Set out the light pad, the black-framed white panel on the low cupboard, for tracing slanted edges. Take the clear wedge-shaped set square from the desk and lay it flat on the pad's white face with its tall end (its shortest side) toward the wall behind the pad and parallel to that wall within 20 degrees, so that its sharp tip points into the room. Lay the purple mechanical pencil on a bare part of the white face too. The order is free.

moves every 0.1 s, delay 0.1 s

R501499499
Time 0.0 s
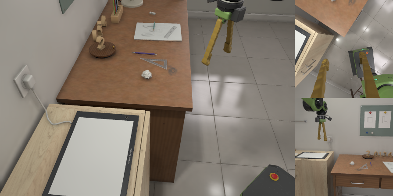C544 R560612411500600500577500564096e687501362

R499500502
R497501507
R492505516
R487508526
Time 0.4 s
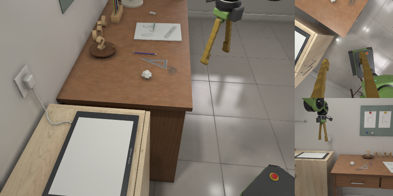C544 R559613414500600500577500564096e686501363

R482511537
R480513544500498500500
R478514547501496500500
R477514547501493500500
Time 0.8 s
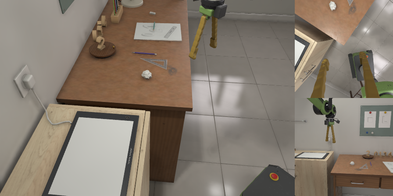C544 R551618430500600499576500566096e674503369

R477514547501490501500
R478514548501489501460
R478514547501489500460
R477514547501489500460
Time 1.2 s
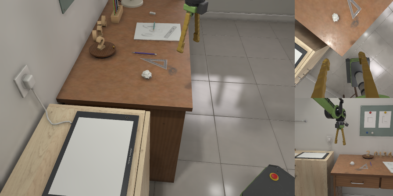C544 R541624449500600499566501575088e659509380

R477515548501489500460
R478514547501489501460
R477514547501489501466
R477514547501489501500
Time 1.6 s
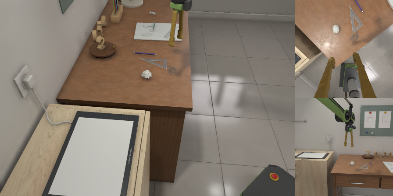C544 R531631470500600499553501585053e646517393

R478514548501489500500
R478514547501489500500
R478514547501489501500
R478515546501489501500
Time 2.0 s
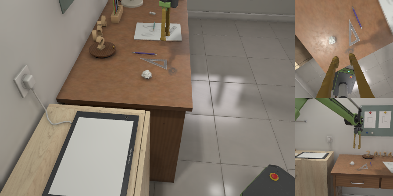C544 R521637490501600499539501592032e633530406

R478517546501489501500
R478520545501489501500
R480521542501489501500
R481524539501490501500
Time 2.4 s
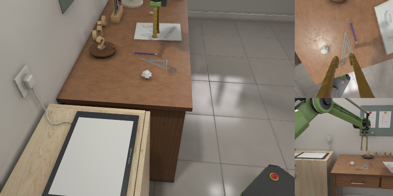C544 R512645509500600499523501597032e623547419

R484528535501491501500
R486531530501493501500
R487533526501495500500
R490536522
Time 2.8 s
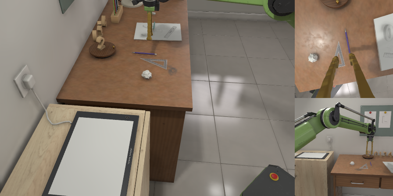C544 R505657524500600499512501599032e614568430

R492539517
R496534510501500501500
R497528505
R499518502
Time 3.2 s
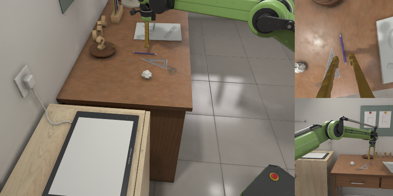C544 R502673530500600499510500599032e609586436

R499511501
hold
R499500500
hold
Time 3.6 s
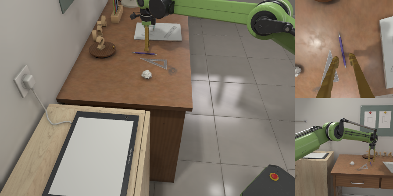C544 R501677530500600500510500599032e609588437

hold
hold
hold
R500497500
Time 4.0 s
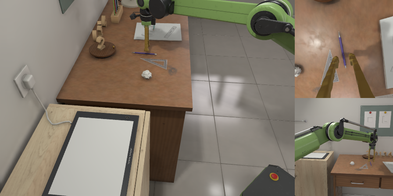C544 R501677530500600500510500599032e609589437

hold
hold
R499499501
hold
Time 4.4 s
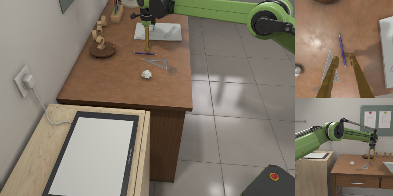C544 R501677530500600500510500599032e609588437

hold
R499502499
R499506499500501500500
R498511500
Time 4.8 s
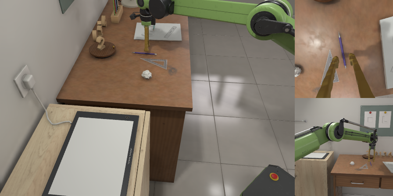C544 R501678530500600500510500599032e609589437

R498513500500502500500
R498514499
R499512499
R499509500
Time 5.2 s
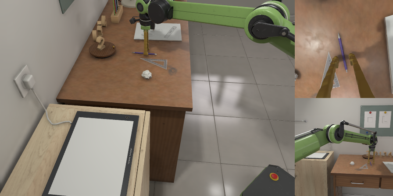C544 R501684530500600500512500599032e608592437

R499507501
R500504500
R500505500
hold
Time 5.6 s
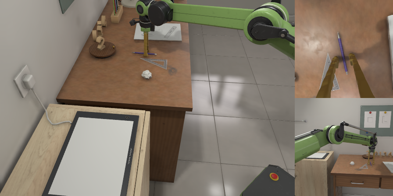C544 R500686530500600500512500599032e607593437

hold
R500501501
R500498501
hold
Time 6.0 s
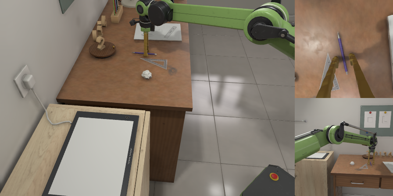C544 R500686530500600500512500599032e607593437

R500498500500500500490
R499498500500500500476
hold
R500498500
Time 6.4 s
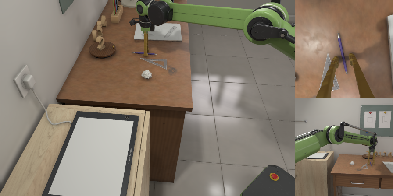C544 R500685530500600500512500599029e607594437

hold
hold
hold
hold
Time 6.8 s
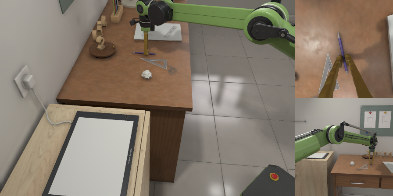C544 R500685530500600500512500599007e608593437

hold
hold
R501499500
R504501500
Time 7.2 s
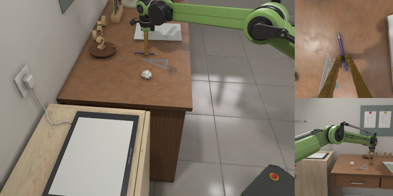C544 R501685530500600500512500599007e608593437

R509501500
R514501499
R520501499
R525500498
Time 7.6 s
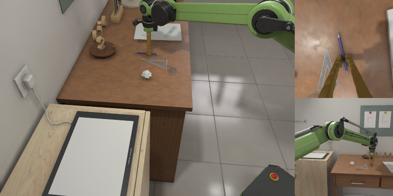C544 R505686530500600500512500599007e609587437

R527500498
R527500498
R528500498
R529500498
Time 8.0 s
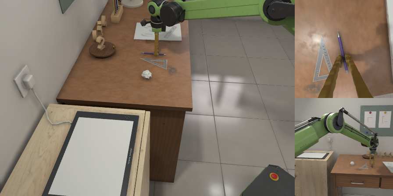C544 R516686529500600500512500599007e615575436

R527499497
R528499497
R528499497
R528500497
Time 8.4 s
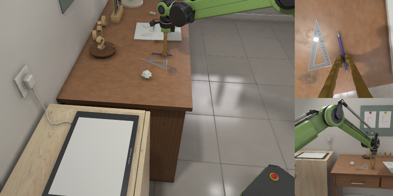C544 R528686528500600500512500599007e621565435

R528500497
R527499497
R529499497
R527499497
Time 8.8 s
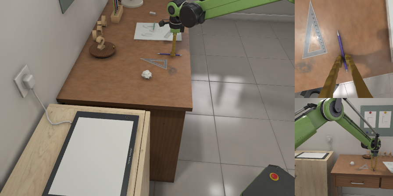C544 R539686527500600500512500599007e626557434

R527499497
R528500497
R527500497
R524499498
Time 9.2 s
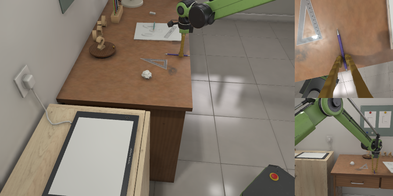C544 R550686526500600500512500599007e632551434

R518499498
R513499499
R507500499
R503500499
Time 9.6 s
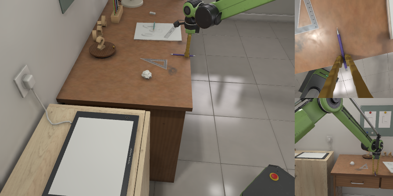C544 R557686525500600500512500599007e636548433

hold
hold
R503500499
R505499499
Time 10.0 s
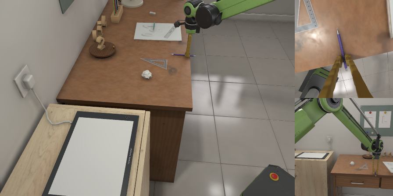C544 R558686525500600500512500599007e636547433

R505499499
R504500499
hold
hold
